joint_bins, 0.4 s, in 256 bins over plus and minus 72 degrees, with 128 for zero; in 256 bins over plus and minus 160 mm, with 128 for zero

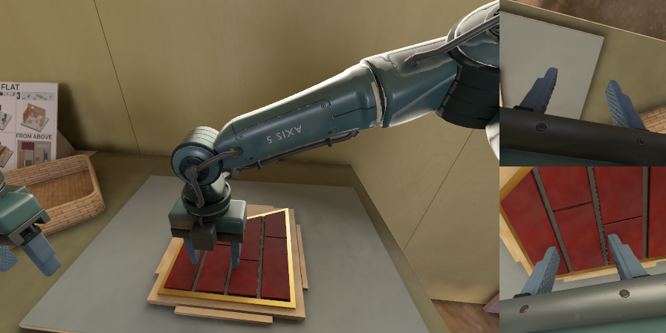R joints 121 1 -112 99 -61 67 92, 363 59 59, 1 0 -100, -11 -99 0, 63. L joints 131 81 -113 128 -74 100 41, 320 330 109, 0 0 -100, 11 99 0, 63. Torso joints 267. Base. Camera 119 -1 398, 85 -1 -52, -1 -100 0

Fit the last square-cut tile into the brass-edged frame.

138 149 132 141 133 137 121 145 128 128 128 128 128 128 128 145 128 128 128 128
